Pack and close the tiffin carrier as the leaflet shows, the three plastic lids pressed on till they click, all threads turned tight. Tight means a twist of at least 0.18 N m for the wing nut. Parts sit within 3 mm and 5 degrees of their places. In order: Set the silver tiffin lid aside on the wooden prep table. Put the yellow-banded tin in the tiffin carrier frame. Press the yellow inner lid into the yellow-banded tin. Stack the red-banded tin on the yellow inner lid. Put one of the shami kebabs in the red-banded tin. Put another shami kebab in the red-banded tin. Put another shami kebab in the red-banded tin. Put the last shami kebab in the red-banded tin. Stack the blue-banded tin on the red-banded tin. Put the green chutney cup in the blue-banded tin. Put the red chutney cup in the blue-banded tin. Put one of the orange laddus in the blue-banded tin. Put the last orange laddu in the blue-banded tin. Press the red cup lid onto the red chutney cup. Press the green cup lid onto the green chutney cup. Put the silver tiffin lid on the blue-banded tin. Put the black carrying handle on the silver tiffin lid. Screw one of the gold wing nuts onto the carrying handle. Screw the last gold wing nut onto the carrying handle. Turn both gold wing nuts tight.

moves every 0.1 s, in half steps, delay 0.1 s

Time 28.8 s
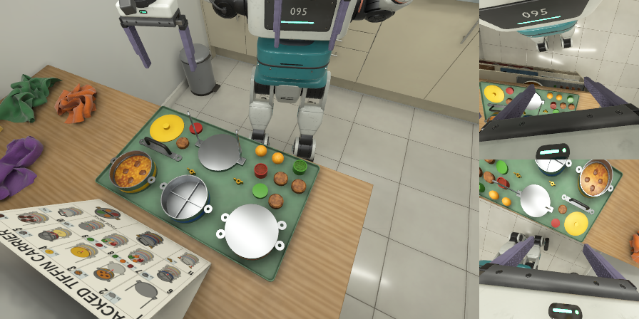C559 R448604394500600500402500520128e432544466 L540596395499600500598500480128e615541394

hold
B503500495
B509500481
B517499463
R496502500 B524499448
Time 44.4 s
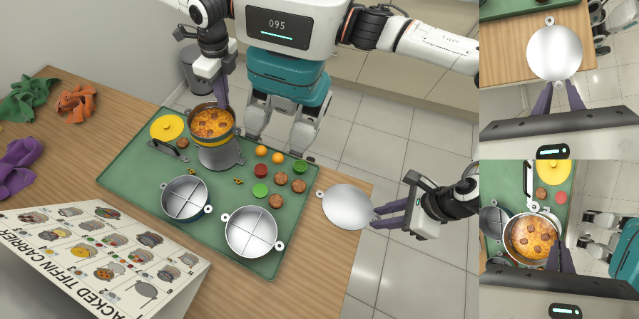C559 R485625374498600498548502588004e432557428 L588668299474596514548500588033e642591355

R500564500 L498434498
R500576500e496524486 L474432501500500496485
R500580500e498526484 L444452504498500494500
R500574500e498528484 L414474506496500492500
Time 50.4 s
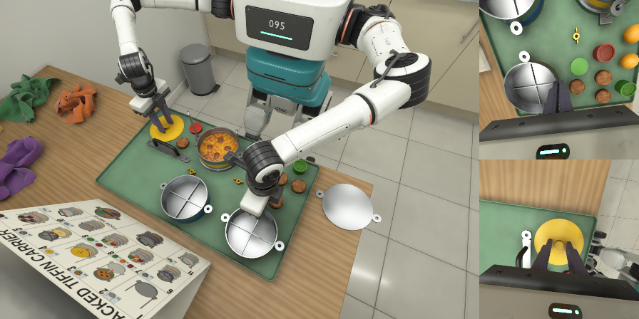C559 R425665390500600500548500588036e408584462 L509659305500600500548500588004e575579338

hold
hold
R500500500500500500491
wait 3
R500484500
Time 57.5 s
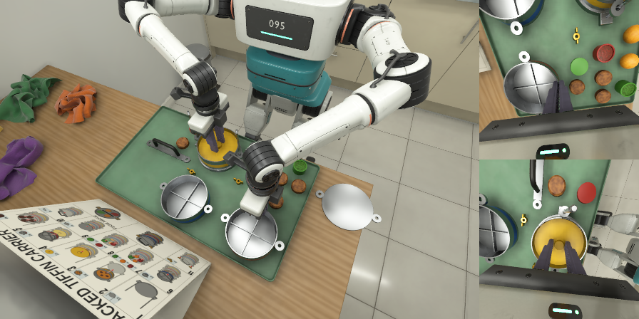C559 R476655359500600500548500588029e432572418 L509659305500600500548500588004e575579338

R500468500 L500462500
R500438500e506468510 L498426502
R500412500e510458514 L496396508
R496392502500498500500e510456518 L489380526
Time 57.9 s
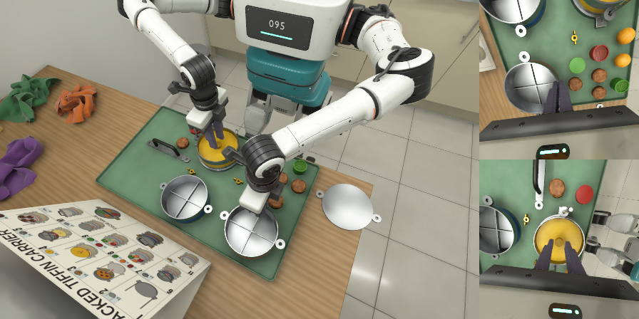C559 R476648359500600500548500588029e432569419 L509650305500600500548500588004e575575339

R488388504500494500500e507460520 L483382548
R466400509500484500500e497468528 L474400575
R442422514500474500522 L465420597
R411456520500462500500 L461436611
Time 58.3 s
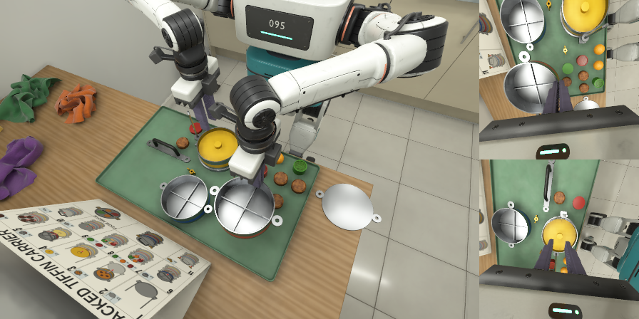C559 R473624360500600500542500591029e433560424 L505626315500600500548500588004e574563344

R393486525500454500500 L457446615
R383506527502450500500 L457450617e475458535
R383512527502448502500 L459452619e469458541
R385514527500448502500 L459452619e465462543
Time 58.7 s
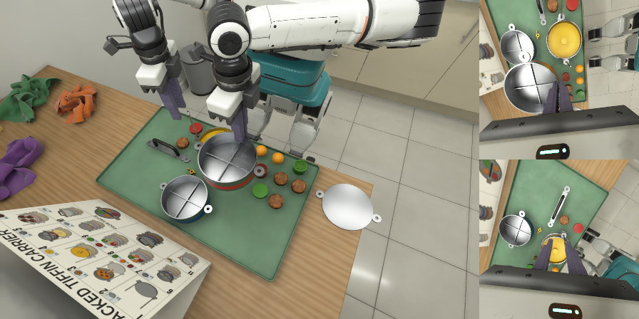C559 R451619365501600500512500599044e424564434 L496613340500600500548500588004e570554351

R387518527500450502500 L459458617e461468545
R397532525500454502500 L461484605e463476537
R415548520500462502500 L468516589e467490527
R442564512500474502500 L478550561e478504509
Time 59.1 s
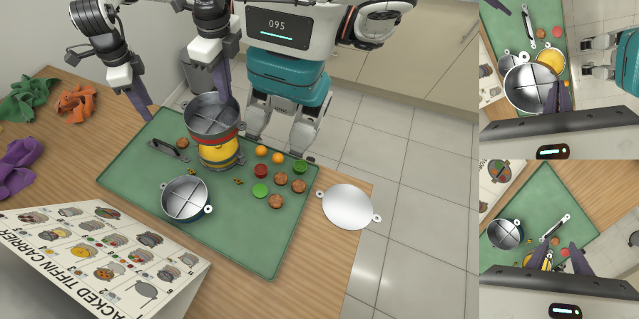C559 R427623371500600500475500597051e416571444 L488606365500600500548500588004e562547360

R466570507500484500500 L487570534
R484556502500492500500 L496564512
R494538500 L500544502
R500520502500500502500 L500522500
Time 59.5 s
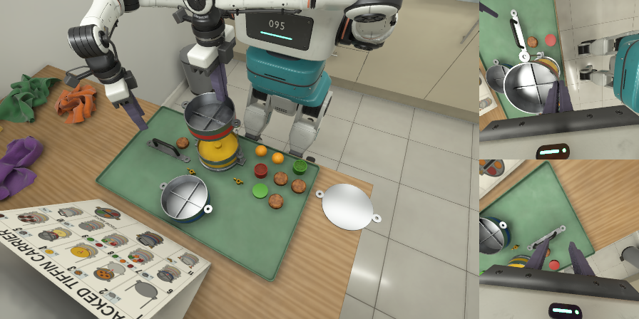C559 R418637372501600500462500592051e413577447 L484618374500600500548500588004e558549361

hold
L500500500
hold
hold
L498502500
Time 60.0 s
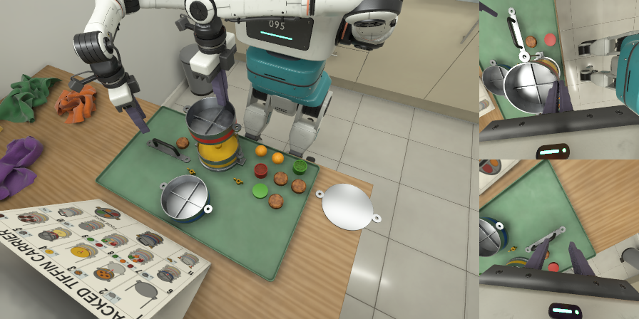C559 R418640373500600500461500592051e412578448 L484621374500600500548500588004e558550360

L498504498
L498508498
L500508500
L500508500
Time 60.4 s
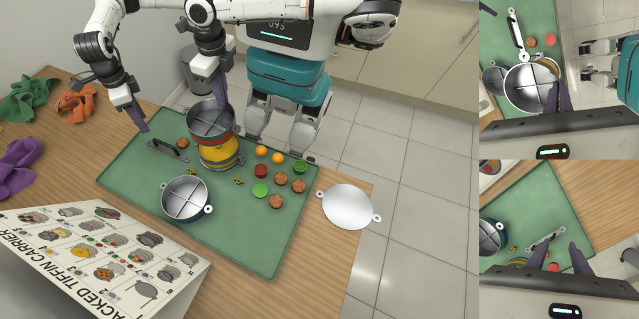C559 R418639373500600500462500592051e412578448 L484623374500600500548500588004e557551359

L500506500
L500504500
hold
hold
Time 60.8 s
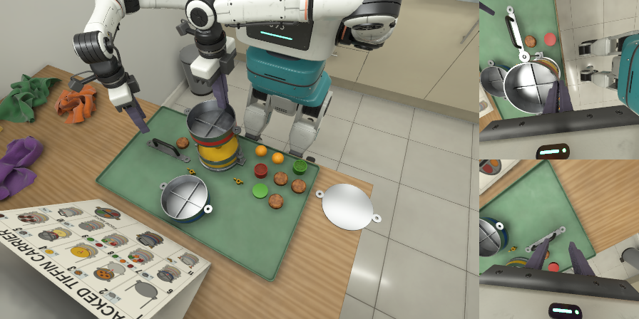C559 R418639373500600500462500592051e412578448 L484624374500600500548500588004e557551359

L500514500
L500532500
L500552498
L500566500
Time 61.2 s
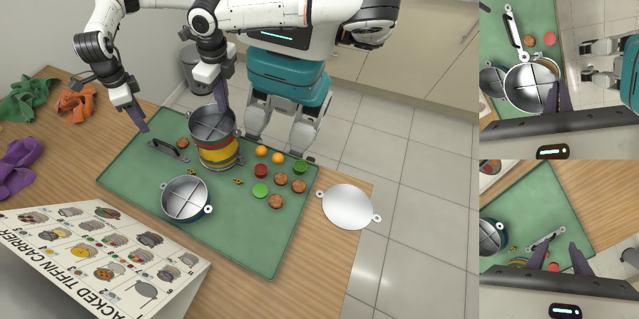C559 R418639373500600500462500592051e412578448 L484629374500600500548500588004e557552358

L500564500
L500556500e490514496
L500538500
L502524500500500500510
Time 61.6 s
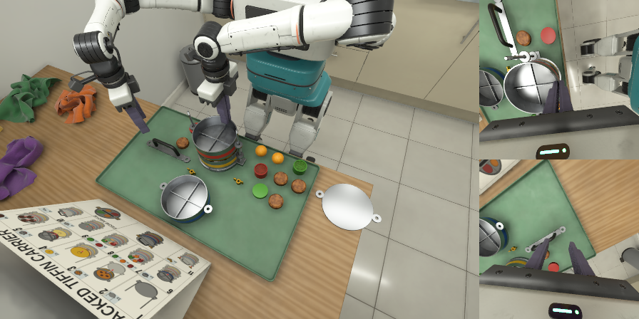C559 R418639373500600500462500592051e412578448 L484642374500600500548499588004e555557356

L500510500
hold
hold
hold
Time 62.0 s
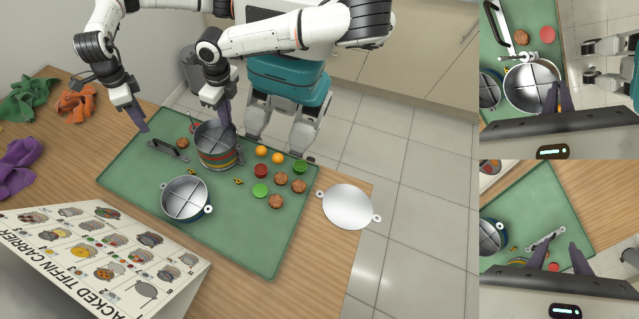C559 R418639373500600500462500592051e412578448 L484644374500600500548500588013e554558356

hold
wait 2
R514502498 L500484500
R532506495 L500464500
R562512494e506492486 L500434500
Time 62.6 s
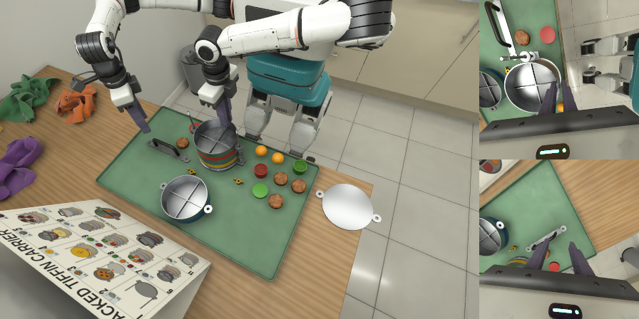C559 R420640372500600500462500592051e412578447 L484642374500600500548500588014e554558356

R586518492e511488478 L502410498
R594520491 L514398488500502500500
R586524490 L529404475500504500538
R558540494 L549436453500508500500
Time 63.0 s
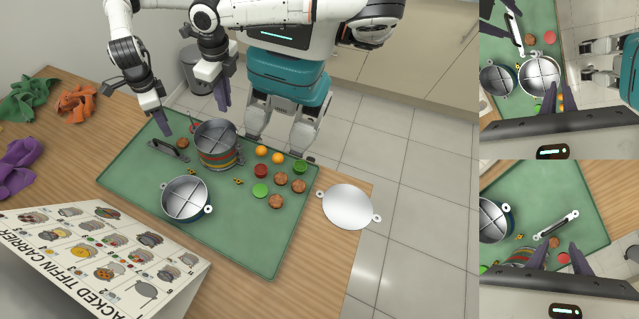C559 R438644371499600500462500592051e414577443 L486623372500600500549500587014e559551358

R528554497 L568472436500512500500
R510552498 L580506424500514498500e583508464
R502538498 L586528420500514498500e585518464
R500520500 L586536420500514498500e587528464
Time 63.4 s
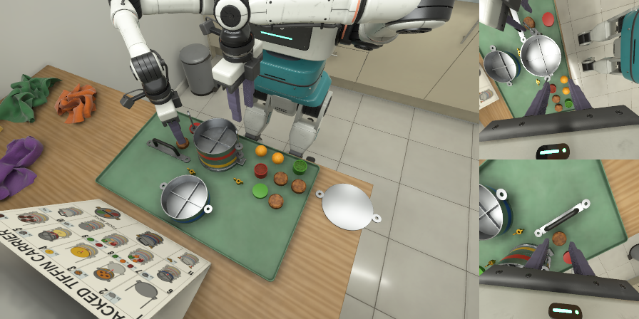C559 R444654370500600500462500592051e415580439 L501618358500600500556500583052e574550353

L586536420500514500500e585534468
L586536420500514498500e583534476
L586538420498514498500e579536482
L582548424498512498500e574540486
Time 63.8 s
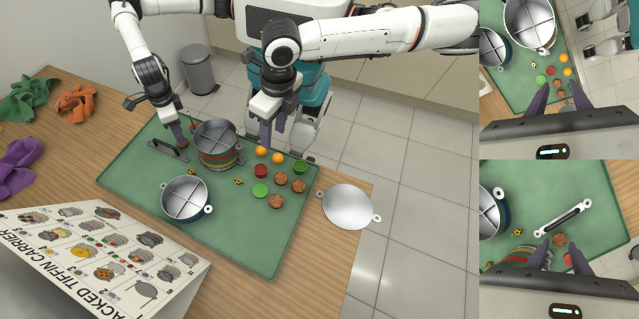C559 R444655370500600500462500592051e415581439 L520626340500600500565500576052e593557346

L576558432500512500500e566542490
L559566446500510498500
L541572461500506498500
L525576477
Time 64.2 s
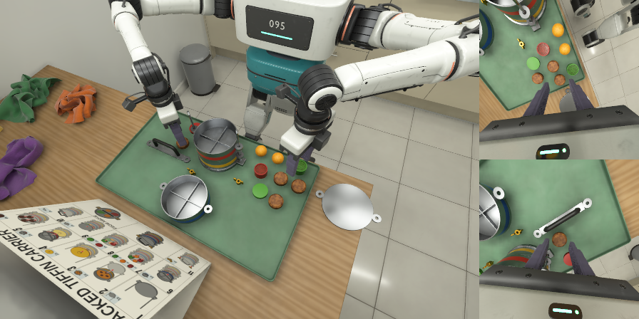C559 R444655370500600500462500592051e415581439 L535639327500600501571500571052e607566343

L514576486498502500500
L506562494
L502542498
L498520500
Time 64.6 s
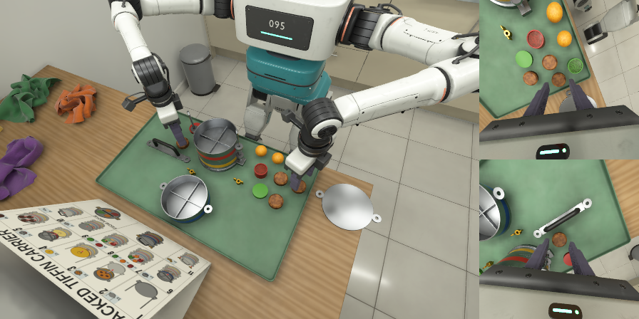C559 R444655370500600500462500592051e415581439 L538654324500600500572500570052e610574341

hold
hold
hold
R498508500 L500516500
R498518498 L500532500
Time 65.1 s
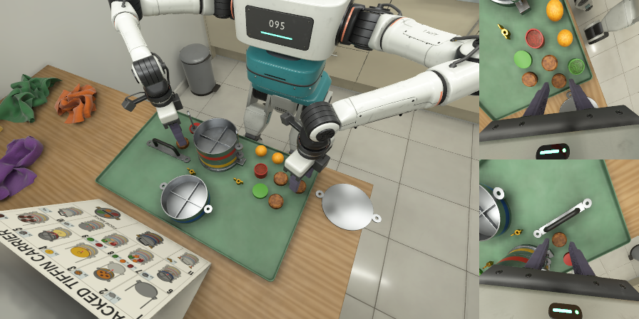C559 R444655370500600500462500592051e415581439 L537656324500600500572500570052e609575340

R496526498 L500536500e494508496
R498530498 L500530500e494502498
R500526500 L500516500e498504498
R500518500
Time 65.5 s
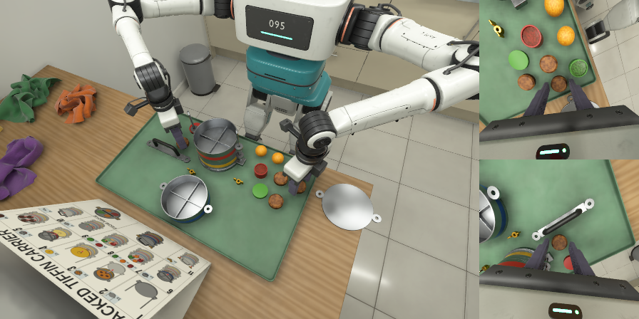C559 R443660369500600500461500592051e414583439 L537662324500600500572500570052e608576340

R500508500 L500500500
hold
hold
R500500500500500500489 L500500500500500500489
hold
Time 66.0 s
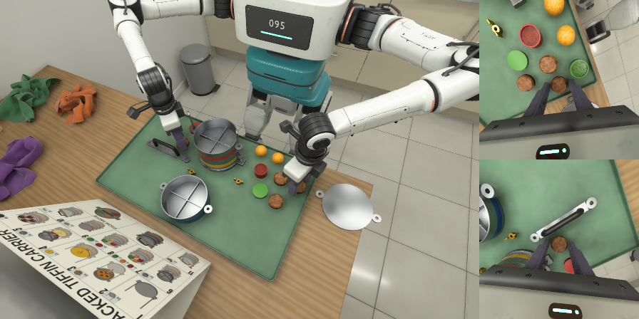C559 R443663370500600500462500592051e414584438 L537663324500600500572500570052e608577339

hold
hold
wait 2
L500500500500500500497
hold
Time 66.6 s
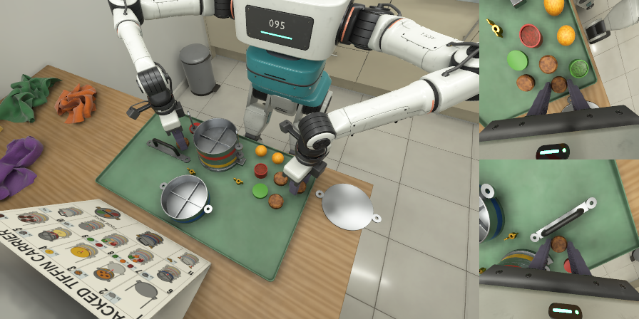C559 R443663369500600500462500592042e414584438 L537663324500600500572500570042e608577339

hold
R500484500
R500464500
R500432500
R500404500
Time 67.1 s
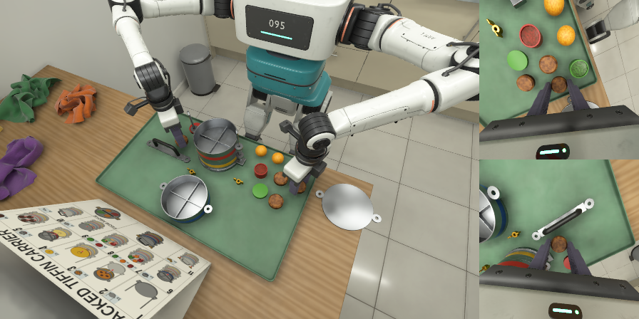C559 R443658370500600500461500592042e414583439 L537663324500600500572500570042e608577339

R500382500
R500374498e518444500
R506374496e524442495
R516382492502502500500e528448485
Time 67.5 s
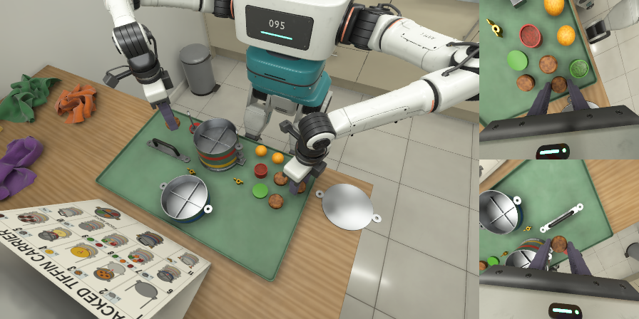C559 R443632369500600499462500592042e416573440 L537663324500600500572500570042e608577339

R541408477502506500500e537456467
R565444462500508500500e547464447
R583486450500510500500e550480439
R587522448500512500500e548496437
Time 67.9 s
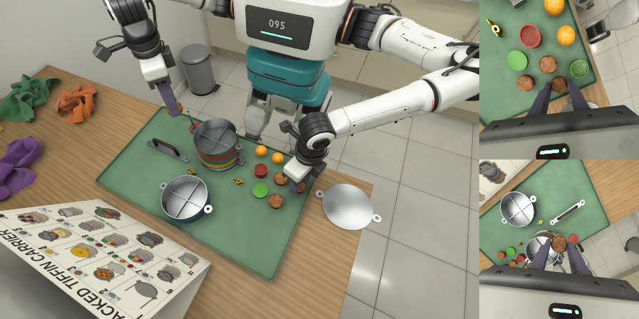C559 R454615364500600500466500594042e424564433 L537663324500600500572500570042e608577339

R569554460500508500500
R541572477500504500500
R516582490
R504582498
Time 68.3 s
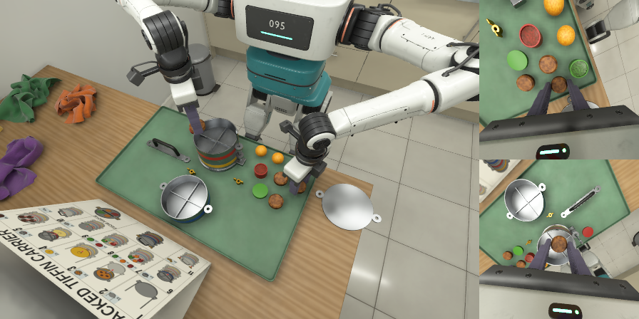C559 R466625357500600501471499596042e432565422 L537663324500600500572500570042e608577340

R500566500
R500544500
R500520500
R500506500
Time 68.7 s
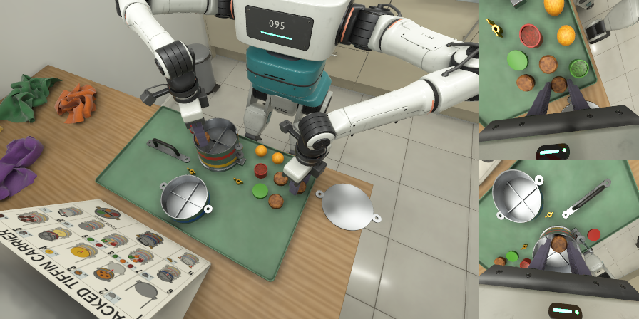C559 R467640356500600501471499596042e429572421 L537663324500600500572500570042e608577339

hold
hold
R500508500
R502520500
R502528500
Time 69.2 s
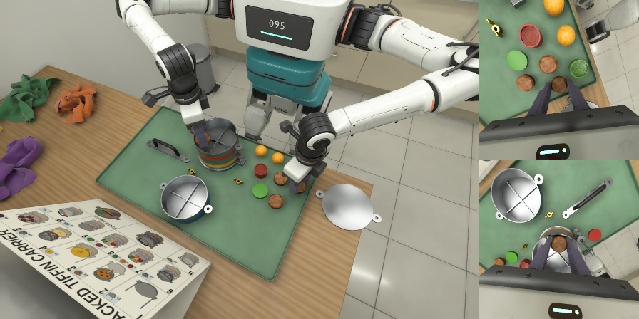C559 R467641356500600500471500596042e429573421 L537663324500600500572500570042e608577339

R500530500e498506500
R500524500
R500516500498500500506
hold
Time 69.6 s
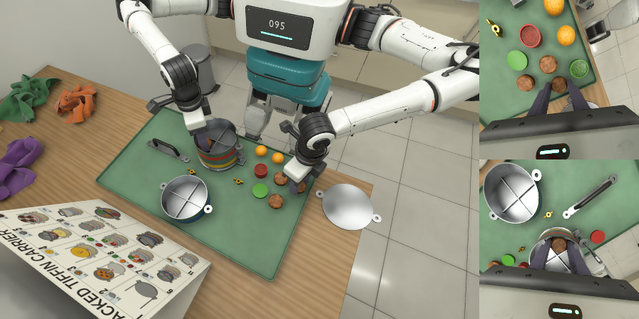C559 R467647356500600500471500596042e429574421 L537663324500600500572500570042e608577340

R500502500500502500500
hold
hold
hold
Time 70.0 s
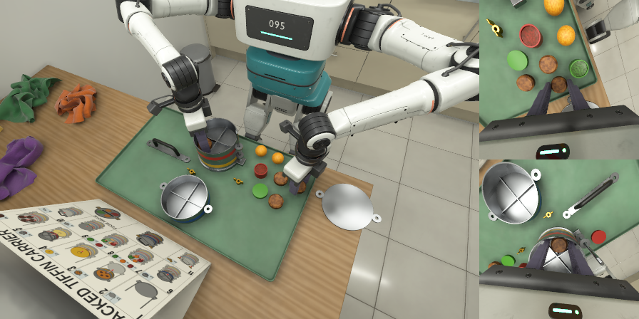C559 R467648356500600500471500596048e429575421 L537663324500600500572500570042e608577340

R500486500 L500484500
R500468500 L500466500
R500440500 L496436502500498500500
R498424500 L488410508500494500500
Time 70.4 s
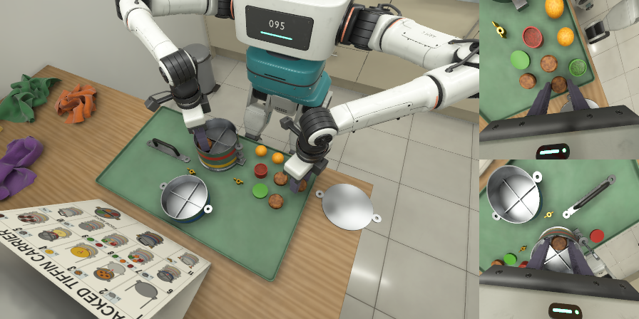C559 R467644356500600500471500596048e429573421 L537660324500600500572500570042e609576340

R494428500500502500500 L473394519500484500500e482450514
R482450502500508500470 L455394533500472500500e464442515
R458480499500520500500 L435408546500462500500e442442514
R432504498500532500500 L420426558500452498500e428446516
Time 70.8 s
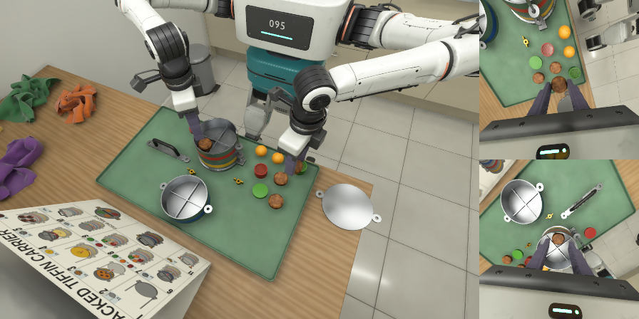C559 R464629356500600500476500597048e430568423 L530636330500600500560501580042e605566343

R410520498500542500500 L412438564500446500500e417448520
R394526495500550500500 L408444566500444500500e413452526
R386528495500556500500 L406444568500444500500e411456534
R386528497500556500500 L408446568500444502500e411458542
